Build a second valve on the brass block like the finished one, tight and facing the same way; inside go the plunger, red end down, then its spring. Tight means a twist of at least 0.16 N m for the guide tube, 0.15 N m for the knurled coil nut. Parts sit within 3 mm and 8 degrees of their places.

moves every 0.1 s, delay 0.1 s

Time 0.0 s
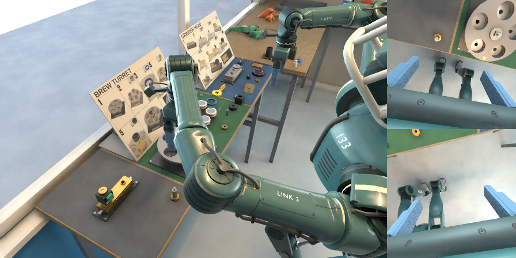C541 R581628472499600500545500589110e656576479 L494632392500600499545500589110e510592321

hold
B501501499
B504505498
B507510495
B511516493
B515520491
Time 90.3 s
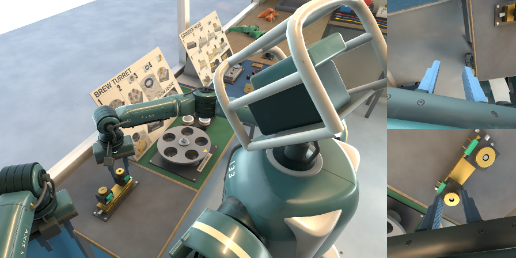C541 R443667390499600500410499456033e512621421 L426651324500600499580501561041e445607252

R500499500501446500500
R500500500500445500500
R500500500500445500500
R500500500501446500500
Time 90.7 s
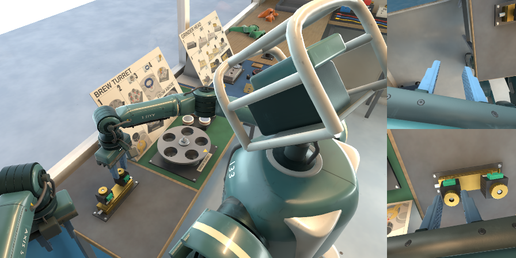C541 R443667390498600500468500405033e512620421 L426651324500600499580501561041e445607252

R500500500501446500500
R500500500500446500500
R500500500500446500500
R500500500501445500500
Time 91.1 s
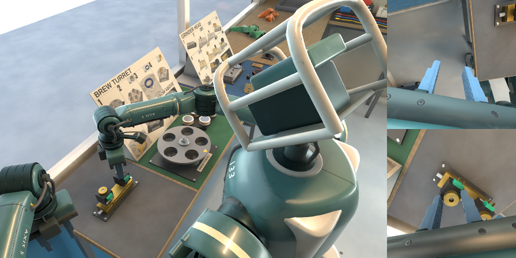C541 R443667390498600500544501410033e512619421 L426651324500600499580501561041e445607252

R500500500501445500500
R500499499500445500500
R500499500500446500500
R500500500501446500500
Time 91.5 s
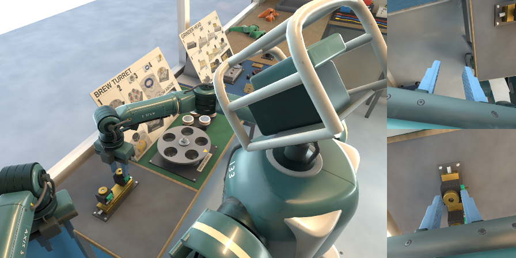C541 R443667390498600500595502469033e512618421 L426651324500600499580501561041e445607252

R500500500501446500500
R500500500500446500500
R500500500500445499500
R500500500501446500500
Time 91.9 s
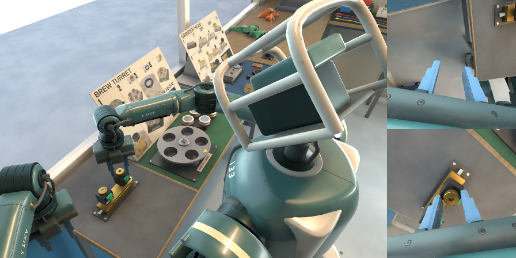C541 R443667390498600499590502544033e512617422 L426651324500600499580501561041e445607252

R500500500501445500500
R500500501501445500500
R500500500501446500500
R500500500500450500500
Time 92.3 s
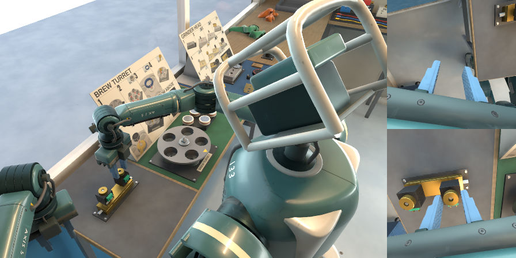C541 R443667390499600500531500595033e512617421 L426651324500600499580501561041e445607252

R500500500500467500500
hold
hold
R500500500500500500483
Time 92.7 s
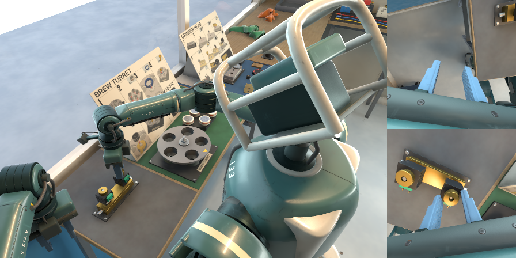C541 R443667390499600500483500599033e512616421 L426651324500600499580501561041e445607252

hold
hold
hold
R500500500500504500500e499503499
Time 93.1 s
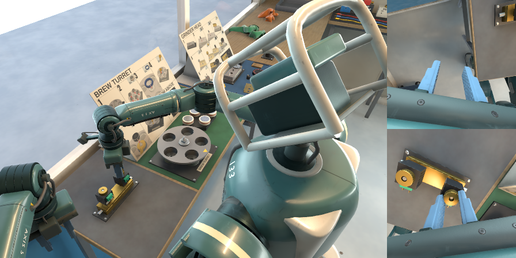C541 R443667390499600500483500599024e512616421 L426651324500600499580501561041e445607252

R500500500500522500500e499503499
R500500500500542500500
R500500500499552500500
R500500500499554500500
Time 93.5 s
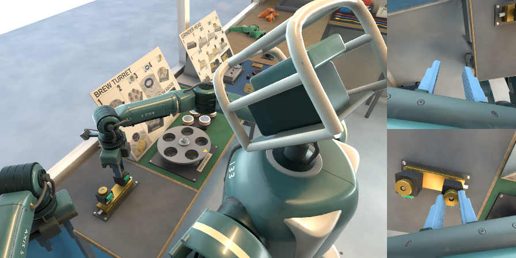C541 R443667390499600500514500599024e512617421 L426651324500600499580501561041e445608252

R500500500499555500500
R500500500499554500500
R500500500499554500500
R500500501499554500500
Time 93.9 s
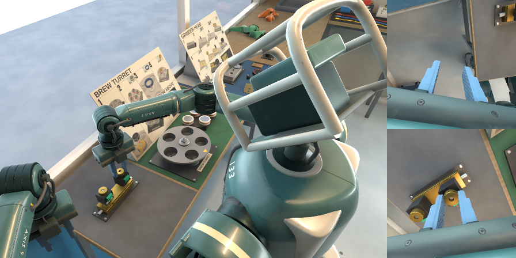C541 R443667390499600500580501560024e512617421 L426651324500600499580501561041e445608252

R500500501499555501500e501505502
R500500501500554501500
R500500501500554500500
R500500501499555500500
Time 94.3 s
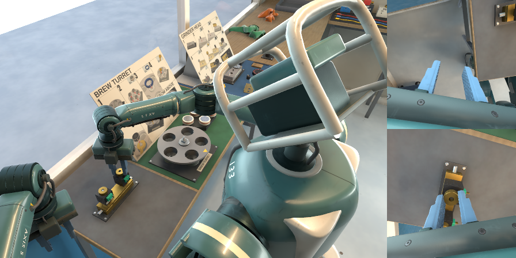C541 R443667390499600500599501487024e512619421 L426651324500600499580501561041e445608252

R501500501499555500500
R501500501500554500500
R501500501500554500490
R501500500500554500500
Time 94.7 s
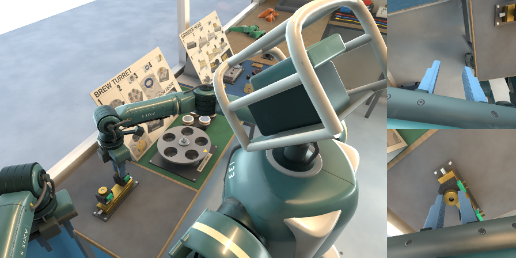C541 R443667390498600499561501420024e512619421 L426651324500600499580501561041e445608252

R500500500500554500500
R500500500500555500500
R500500500499555500500
R500500500499554500500e500505499
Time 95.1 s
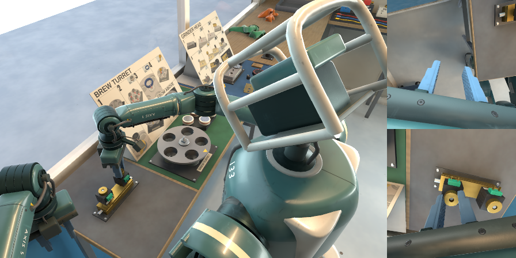C541 R443667390498600500487500401023e512620421 L426651324500600499580501561041e445608252

R500500500499554500500
R500500500499555500500
R500500501499555500500
R500500501499554500500
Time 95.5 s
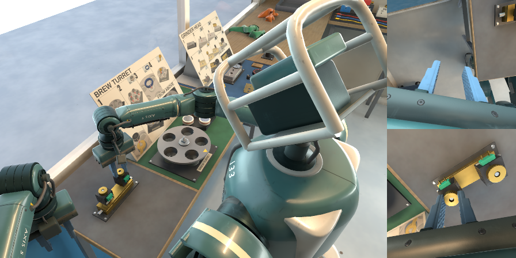C541 R443667390499600501421499439023e512621421 L426651324500600499580501561041e445607252

R500500501500554500500
R500500501500555500500
R500500501499555500500
R501500501500551500500
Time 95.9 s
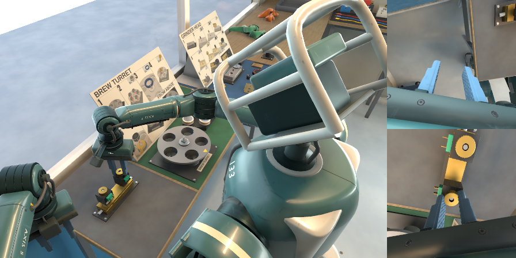C541 R443667390499600500401499513023e511622420 L426651324500600499580501561041e445607252

R501500501500532500500
R501500501500512500500
hold
hold
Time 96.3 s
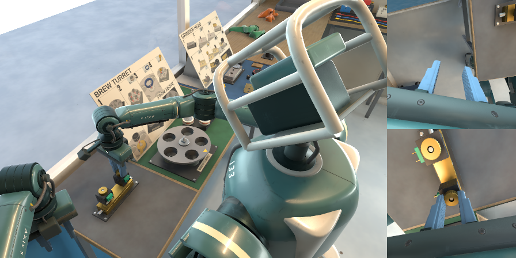C541 R443667390499600500419499558023e511623420 L426651324500600499580501561041e445607252

R500500500500500500500
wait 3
R500500500500500500515
R500500500500500500510
hold
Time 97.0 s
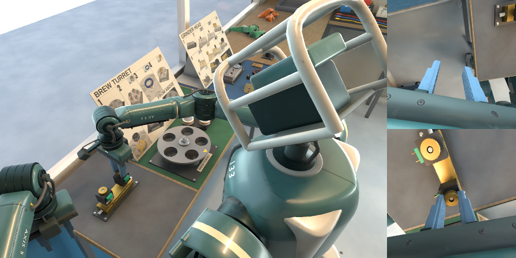C541 R443667390499600500419499559024e511623420 L426651324500600499580501561041e445607252

hold
R500500500500498500500
R501500500500482500500
R501500501501461500500
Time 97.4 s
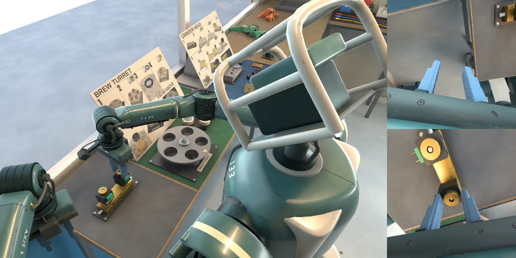C541 R443667390499600500419500558033e511623420 L426651324500600499580501561041e445607252

R500500501501449501500
R500500500500446500500
R500500500500445500500
R500500500501446500500
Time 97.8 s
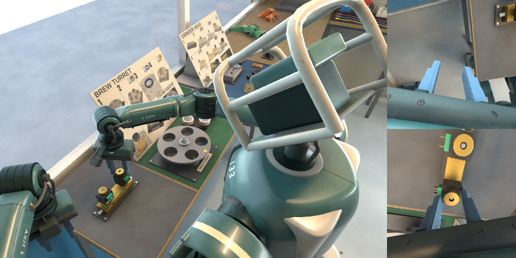C541 R443667390499600500400499497033e512622421 L426651324500600499580501561041e445607252

R500500500501446500500
R500500500500445500500
R500500500500445500500
R500500500501446500500
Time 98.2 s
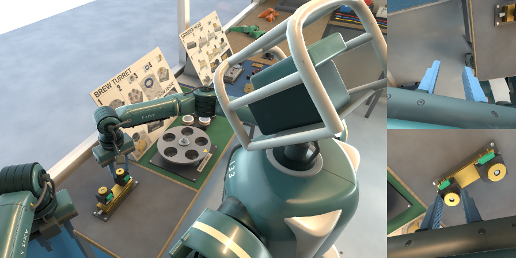C541 R443667390499600500432499427033e512620421 L426651324500600499580501561041e445607252

R500500499501446500500
R500500499500445500500
R500500500500446500500
R500500501501446500500
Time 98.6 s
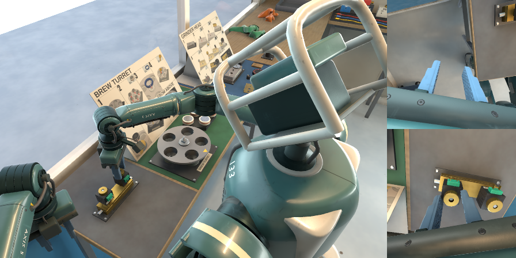C541 R443667390498600500503500400033e512619421 L426651324500600499580501561041e445607252

R500500500501446500500
R500500500500445500500
R500500500500445500500
R500500500501446500500
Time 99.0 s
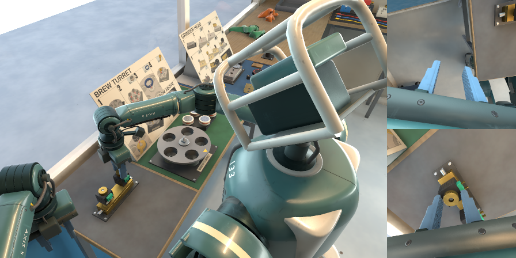C541 R443667390498600500573501432033e512618422 L426651324500600499580501561041e445607252

R500500500501446500500
R500500500500446500500
R500500500500446500500
R500500500501446500500
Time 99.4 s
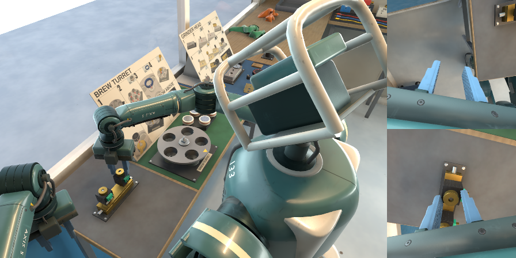C541 R443667390498600500600502503033e512617422 L426651324500600499580501561041e445607252

R500500499501446500500e500502499
R500500500501445500500
R500500500500446499500
R500500500501446499500
